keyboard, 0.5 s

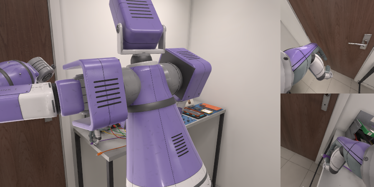R -249 572 1012, -18 97 -16, -64 1 77, 2, tips 18 34 106, 19 57 108, 6 44 64, -10 42 57. L -438 295 793, 3 94 34, 100 0 -9, 12, tips 18 -28 106, 18 -66 108, 6 -44 74, -10 -40 66. Base. Camera 1428, 0 27 96, 100 -1 0

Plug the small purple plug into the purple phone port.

R> a3 f8 s5 q1 x2 thumb 0 -2 0 index -1 2 1
